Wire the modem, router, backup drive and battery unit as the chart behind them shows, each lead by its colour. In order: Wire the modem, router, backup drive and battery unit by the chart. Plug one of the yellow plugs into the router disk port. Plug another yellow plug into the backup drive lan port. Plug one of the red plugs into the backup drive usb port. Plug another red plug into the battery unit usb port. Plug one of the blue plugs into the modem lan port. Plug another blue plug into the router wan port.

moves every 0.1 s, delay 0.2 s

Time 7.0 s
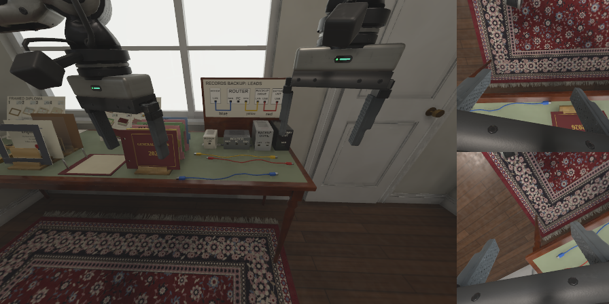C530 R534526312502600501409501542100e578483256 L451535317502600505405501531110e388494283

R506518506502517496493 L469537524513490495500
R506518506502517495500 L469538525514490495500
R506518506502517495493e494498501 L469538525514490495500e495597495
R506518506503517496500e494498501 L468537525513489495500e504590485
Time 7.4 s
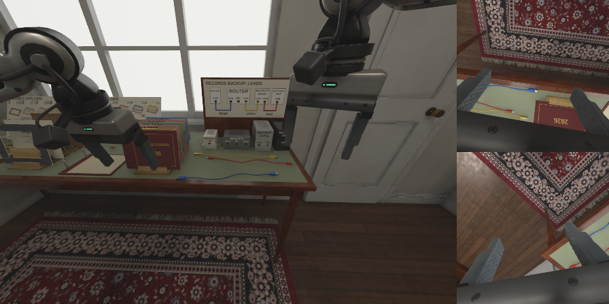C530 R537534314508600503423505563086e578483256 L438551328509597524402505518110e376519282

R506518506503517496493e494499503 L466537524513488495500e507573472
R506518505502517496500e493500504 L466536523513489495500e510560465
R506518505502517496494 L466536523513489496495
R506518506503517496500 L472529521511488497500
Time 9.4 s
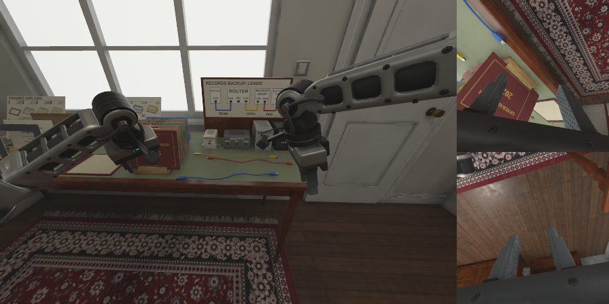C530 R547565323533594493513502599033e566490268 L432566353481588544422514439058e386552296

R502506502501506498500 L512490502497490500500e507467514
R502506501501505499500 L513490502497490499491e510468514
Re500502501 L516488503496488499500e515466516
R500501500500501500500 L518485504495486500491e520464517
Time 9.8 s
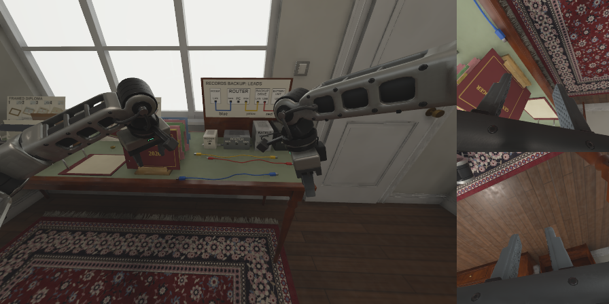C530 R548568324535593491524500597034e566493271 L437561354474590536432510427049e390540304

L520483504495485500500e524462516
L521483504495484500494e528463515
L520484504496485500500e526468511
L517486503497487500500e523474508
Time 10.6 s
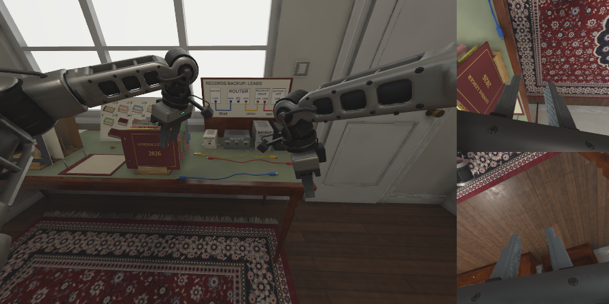C530 R548568324535593491526500597034e565493271 L452549356465593514464500407034e409513315

hold
hold
R501499500 L499499500
R501494500e500494500 L499494500e499494500
R500486500e499485500 L500486500e499486500
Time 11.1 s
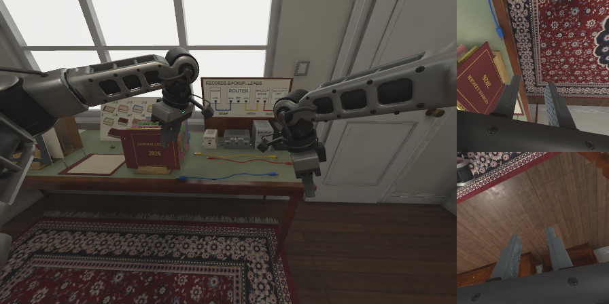C530 R548568324535593491526500597034e565493271 L452549356465593514464500407034e409513315

R499479500e499479500 L500479500e500480500
R500476500e500478500 L500476500e501478500
R500475500e500478499 L500475500e501477500
R500478500e500479500 L500477500e500478500
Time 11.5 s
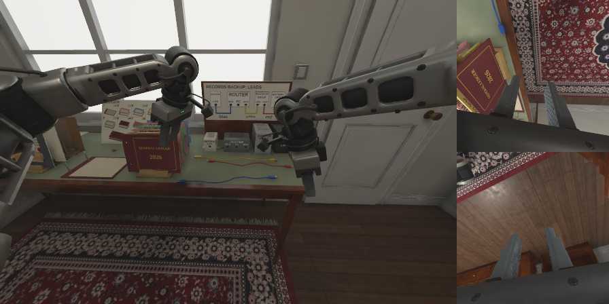C530 R548568324535593491526500597034e565494271 L452549356465593514464500407034e409514315

R500484500e500481501 L500484500e499481500
R500493500e500489502 L500493500e499488500
hold
hold
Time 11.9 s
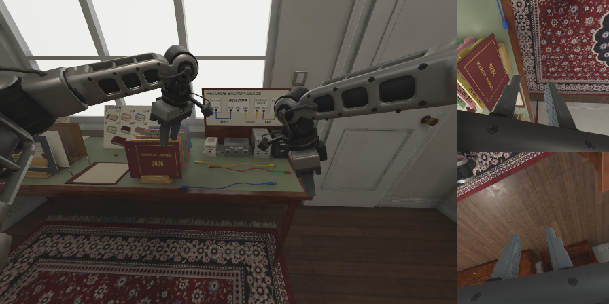C530 R548568324534593491526500597034e565493271 L452549356465593514464500407034e409514315

hold
hold
hold
B504500501
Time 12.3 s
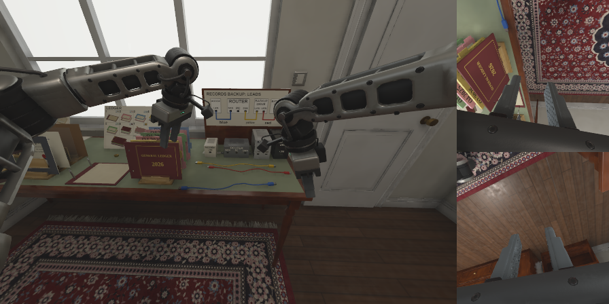C530 R548568324535593491526500597034e565493271 L452549356465593514464500407034e409513314

B512500502
B522500504
R501501502 B532500506
B540500508
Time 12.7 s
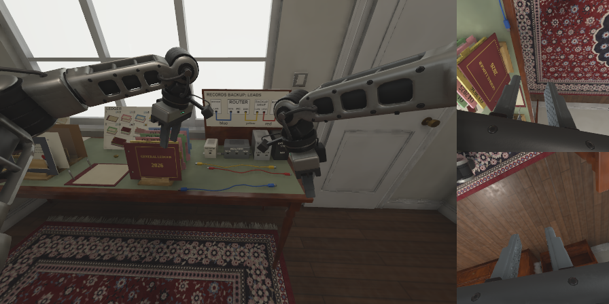C530 R548568324535593491526500597034e565493270 L452549356465593514464500407034e409513314

B547501510
B554501511
B559501512
B563500513
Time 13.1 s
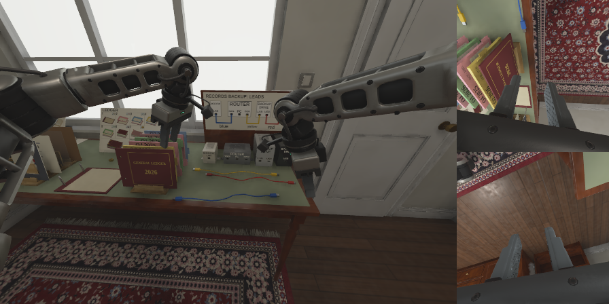C530 R548568324535593491526500597034e565493268 L452549356465593514464500407034e408513312

B567501514
B569501514
B569501514
B567501513
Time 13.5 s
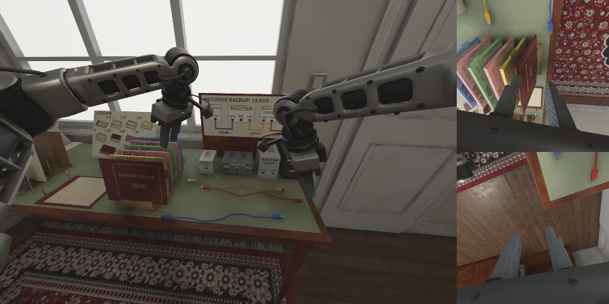C530 R548568324534593491526500597034e564493267 L452549356465593514464500407034e408513311

B565501513
L500500500 B561500513
B556500512
B551501510
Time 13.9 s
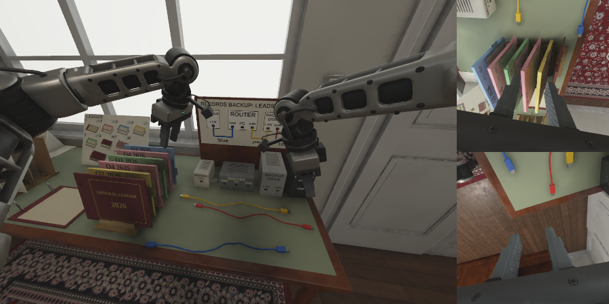C530 R548568324534593491526500597034e564493268 L452549356465593514464500407034e408513312

B544501508
B536500507
B527500506
B518500504
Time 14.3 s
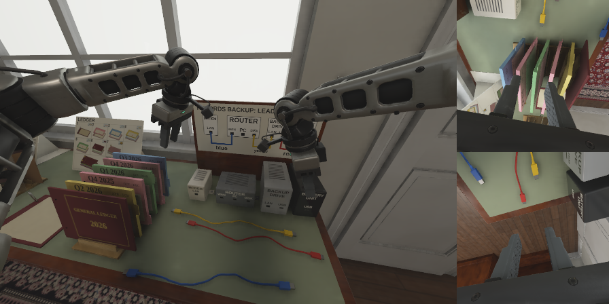C530 R548568324534593490526500597034e565493269 L452550356465593513464500407034e409513312

B508500502
hold
hold
hold
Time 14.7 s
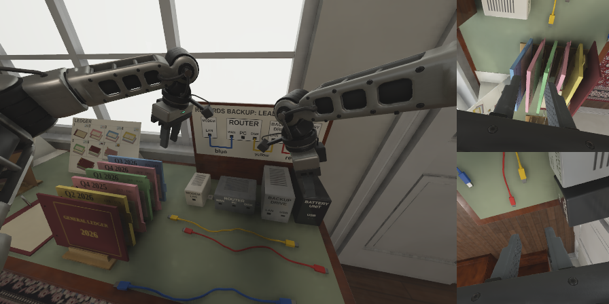C530 R548568324534593490526500597034e565493271 L452550356465593513464500407034e409513314

hold
hold
hold
R500508500e504507503 L499510499e497500498
R499518499e508514507 L497521498e495499497
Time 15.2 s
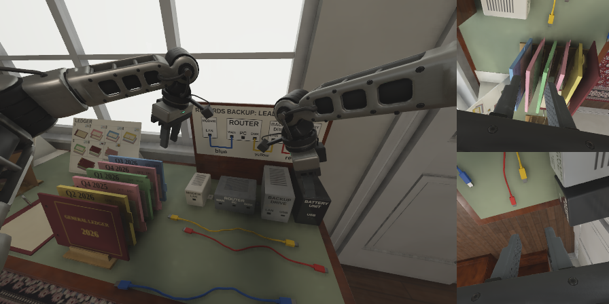C530 R548568324535593491526500597034e565493271 L452549356465593514464500407034e409513314

R499528499 L496533496500499500500e493503497
R499535499 L495542495500498501500e493510499
R498541498500501500500 L493548494
R498544498e504528512 L494550494500499500500
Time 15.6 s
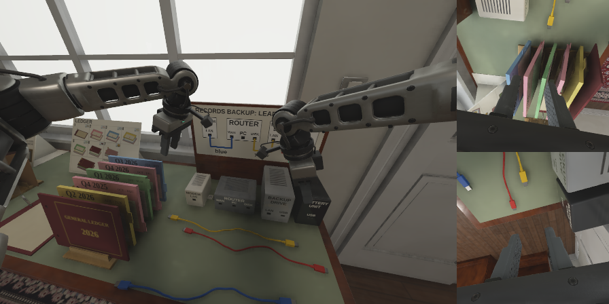C530 R548575323534593491526500597034e568498274 L451558355464592514465500406034e407513314

R498546498e505532512 L494551494501498500500
R498546498e504534511 L494552494
R498543498501501500500e503533509 L493552494500498501500
R499539499 L493551494
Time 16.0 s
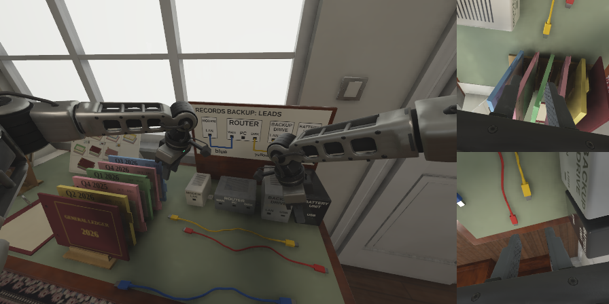C530 R547592323534593490527501596034e569509279 L448577353463592513467500406034e404521314

R499532499 L494549494500499500500
R499525499e499520504 L494546494500499500500
R499513499500500500500 L495538495
R500504500 L497528497501499500500
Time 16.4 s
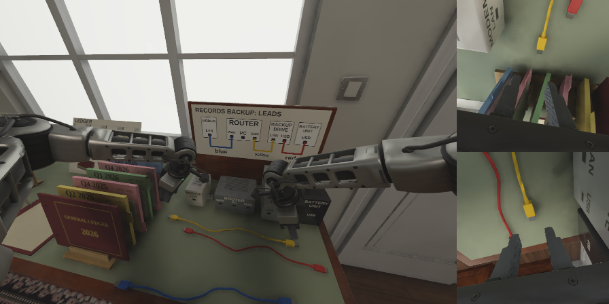C530 R547611322534593490528500596034e568521282 L445602350462592512470500405034e403529315

L498515498
hold
R500500499 L500500500
hold
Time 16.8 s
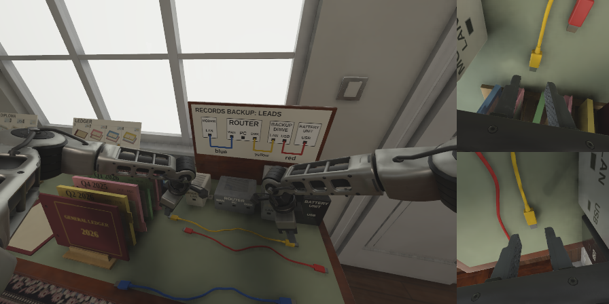C530 R547615322534593490528500596034e569525282 L443614348461591512471500404034e405534315

R500501500 L500501500500500500497
R501506500500499500500 L501507500499499500497
R501512500500498500497 L503515500499498500500
R501516500500498500500e500515502 L504519501500498500500
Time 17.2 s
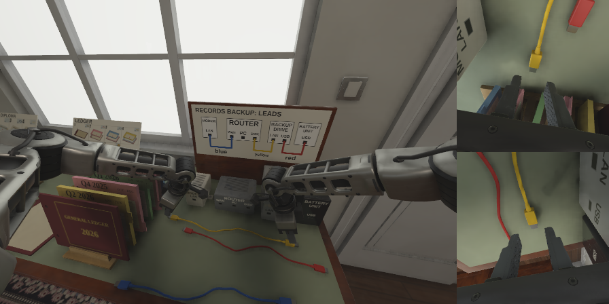C530 R547615322534593490528500596034e569525282 L443615348461591512471501404031e404534315

R501517500500498500500e504518500 L503519501500498500500
R501514500e503515500 L502515500
R500509500 L501510499
hold
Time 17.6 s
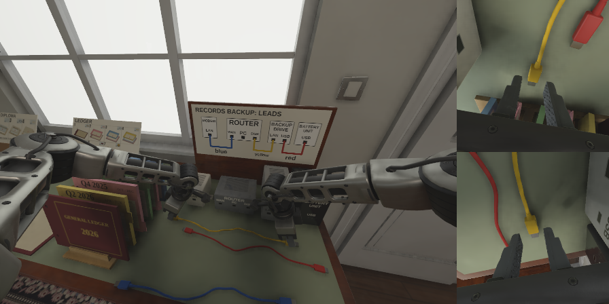C530 R547621322535593491525500597031e569530283 L444622349461591510474500403031e408538317

hold
R500500500
hold
hold
L500502501
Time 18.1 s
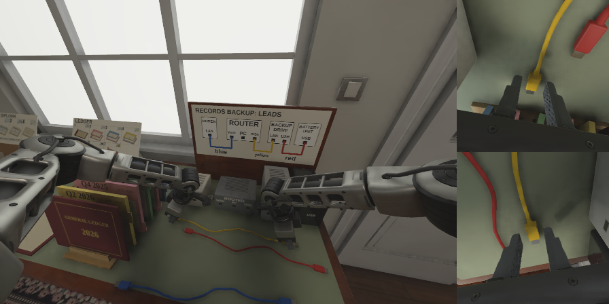C530 R547624322535593491525500597031e569533283 L445625348461591510474500403031e409539318

L500504500
L500505500
L500505500
L500504500
L500505500
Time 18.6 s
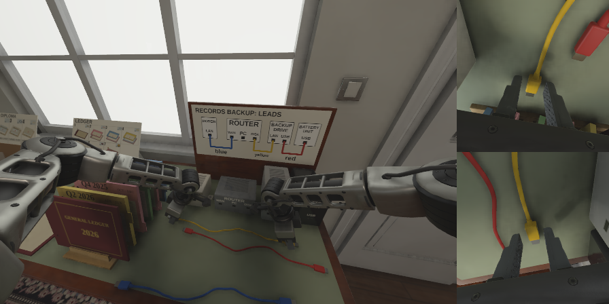C530 R547624321535593491525500597031e569533283 L445626349461591510474500403031e409540318

L500507500
L500500500
hold
hold
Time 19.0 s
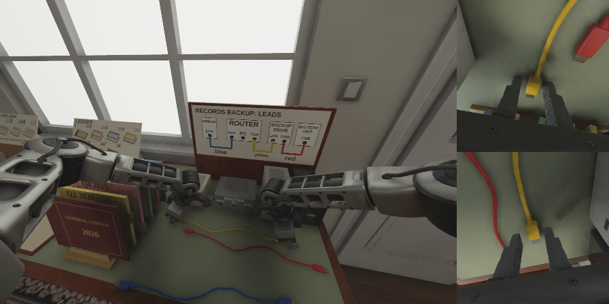C530 R547624322535593491525500597031e569533283 L445627349460591510474500403031e409540318

hold
hold
hold
R500506500 L500500499
R500510500 L499500499
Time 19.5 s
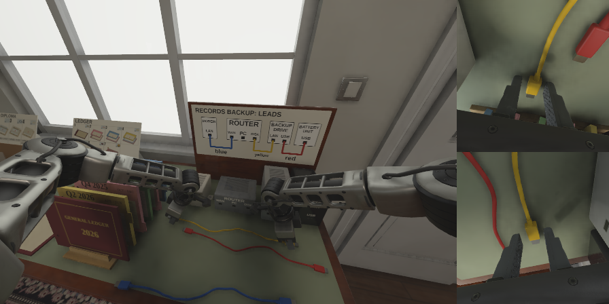C530 R547624322535593491525500597031e569533283 L445627349461591510474500403031e409540318

R500508500
hold
hold
R500500500500500500469 L500500500500500500469
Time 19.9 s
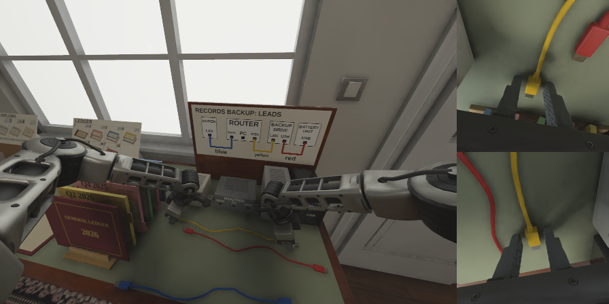C530 R547627322535593491525500597031e569535283 L444627348461591510474500403031e409540318

hold
hold
hold
hold
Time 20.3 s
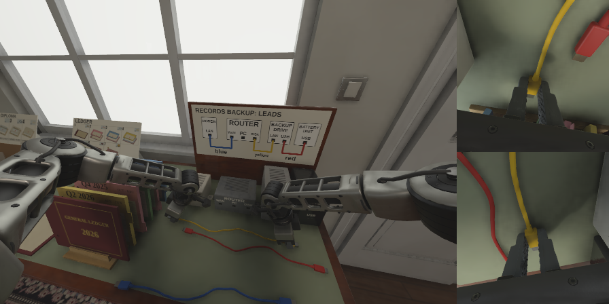C530 R547627322535593491525500597015e569535283 L444627348461591510474500403015e409540318

hold
R498494501 L503494499
R495487501 L505487498
R494479501 L506479499
R494475501 L506475499
R497474501500497500500 L508474499500502500500
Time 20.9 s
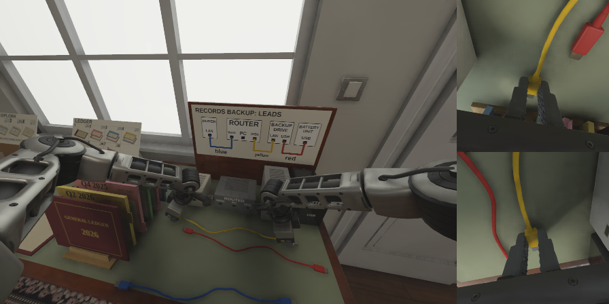C530 R546624322535593491525500597015e568533283 L445624348461591510474500403015e409539317

R499476501500494500500 L510477498500505501500
R502482502500491500500 L515484498500509501500
R503489502500487500500 L520491498500513500500
R503494503500484500500 L523496497500516500500
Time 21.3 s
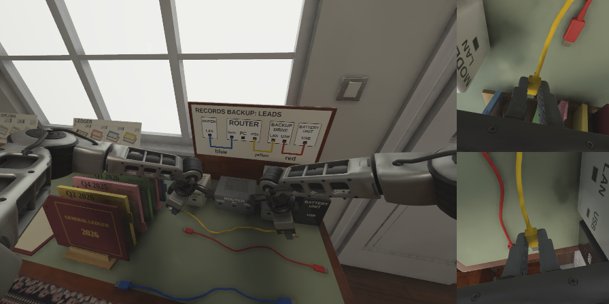C530 R545613322535593493520500598015e570526282 L449613347461591512471500404015e408535317

R503496503500482500500 L526499497500517500500
R504497503500482500500 L527500497500517500500
R504497502500482500500 L527500497500517500500
R503497502500482500500 L527500496500517499500
